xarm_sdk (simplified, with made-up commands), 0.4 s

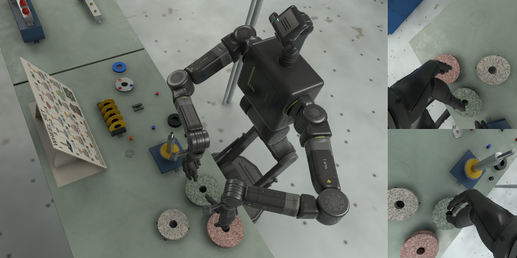R 411 136 981, -5 61 -79, 6 -79 -61, 12, tips 15 34 125, 24 60 126, 6 61 125, -10 41 66, -21 39 59. L 417 299 1004, 6 -61 -79, 5 -79 61, 96, tips 15 12 123, 21 -106 124, 4 -106 125, -13 -107 122, -28 -104 102. Base. Camera 849 648 2294, -35 -45 -82, -88 47 11
right.set_servo_cartesian([410.6, 136.4, 981.4, -142.2, 0.0, 4.3])
right.set_gripper_position(104)
right.move_thumb(14.7, 33.6, 124.7)
right.move_index(24.4, 60.3, 126.0)
right.move_middle(5.9, 60.5, 125.3)
right.move_ring(-9.8, 40.5, 66.0)
right.move_little(-21.5, 39.4, 59.4)
left.set_servo_cartesian([416.7, 298.9, 1003.9, 142.1, -0.9, 4.4])
left.set_gripper_position(850)
left.move_thumb(15.1, 12.0, 123.1)
left.move_index(21.1, -105.7, 124.2)
left.move_middle(4.0, -106.2, 125.3)
left.move_ring(-12.5, -106.9, 121.5)
left.move_little(-28.1, -104.4, 102.2)
base.move(0.0, 0.0, 0.0)

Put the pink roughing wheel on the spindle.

right.set_servo_cartesian([425.1, 162.2, 982.5, -142.0, -0.6, 3.3])
right.set_gripper_position(106)
right.move_thumb(14.7, 33.4, 124.7)
right.move_index(24.4, 60.4, 125.9)
right.move_middle(5.9, 60.6, 125.3)
right.move_ring(-9.8, 40.7, 66.1)
right.move_little(-21.4, 39.7, 59.1)
left.set_servo_cartesian([416.7, 298.4, 1004.5, 142.1, -0.9, 4.4])
base.move(-0.2, 0.1, 0.0)
